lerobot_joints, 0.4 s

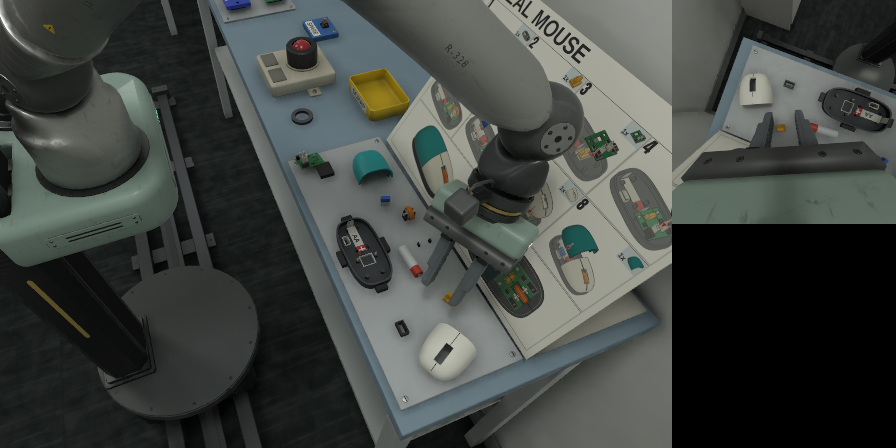R joints 48 44 15 87 -34 67 -42, 422 -399 55, -37 -17 -91, -42 91 0, 30. Torso joints 487. Camera 188 -604 558, 23 55 -80, 92 -38 1
{"j1.pos": 47.6, "j2.pos": 44.3, "j3.pos": 14.8, "j4.pos": 86.7, "j5.pos": -34.3, "j6.pos": 67.0, "j7.pos": -42.4, "grip.pos": 28, "t1.pos": 486.7}

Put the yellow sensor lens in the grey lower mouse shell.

{"j1.pos": 47.8, "j2.pos": 46.8, "j3.pos": 15.1, "j4.pos": 83.9, "j5.pos": -32.9, "j6.pos": 66.3, "j7.pos": -42.5, "grip.pos": 28, "t1.pos": 486.7}
